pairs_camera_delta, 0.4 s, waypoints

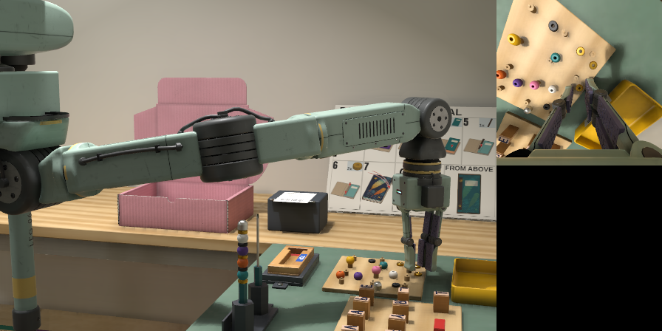R 295 162 1193, 0 99 14, 96 -4 29, 20. Camera 369, 0 -99 -14

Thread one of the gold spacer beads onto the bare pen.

position x=+0 y=+16 z=+2
